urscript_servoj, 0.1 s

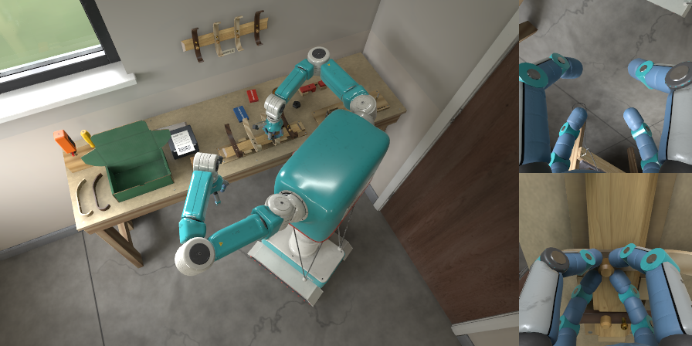R joints 81 44 -77 121 -95 85 -14, 349 -109 43, 0 1 -100, 30 -96 -1, 14, tips 0 -13 122, 13 0 122, 0 15 122, -14 0 121. L joints 93 98 -69 136 -64 91 -56, 295 330 205, 0 0 -100, -42 -91 0, 56, tips 0 34 123, 35 0 123, 0 -35 123, -34 0 123. Torso joints 425. Base. Camera -170 663 1363, 29 -38 -88, -78 -62 1
servoj([1.4122, 0.7610, -1.3409, 2.1046, -1.6567, 1.4753, -0.2463]) # right
rq_move(226) # right
set_thumb([0.000, -0.013, 0.122]) # right
set_index([0.013, 0.000, 0.122]) # right
set_middle([0.000, 0.015, 0.122]) # right
set_ring([-0.014, 0.000, 0.121]) # right
servoj([1.6312, 1.7173, -1.2109, 2.3748, -1.1182, 1.5820, -0.9784]) # left
rq_move(142) # left
set_thumb([0.000, 0.034, 0.123]) # left
set_index([0.035, 0.000, 0.123]) # left
set_middle([0.000, -0.035, 0.123]) # left
set_ring([-0.034, 0.000, 0.123]) # left
set_torso([0.425])
set_base([0.000, 0.000, 0.0000])

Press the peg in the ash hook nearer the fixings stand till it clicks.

servoj([1.4235, 0.7689, -1.3282, 2.1093, -1.6378, 1.4844, -0.2477]) # right
rq_move(224) # right
set_thumb([0.000, -0.014, 0.122]) # right
set_middle([0.000, 0.014, 0.122]) # right
set_ring([-0.013, 0.000, 0.121]) # right
rq_move(143) # left
set_thumb([0.000, 0.035, 0.123]) # left
set_index([0.035, 0.000, 0.122]) # left
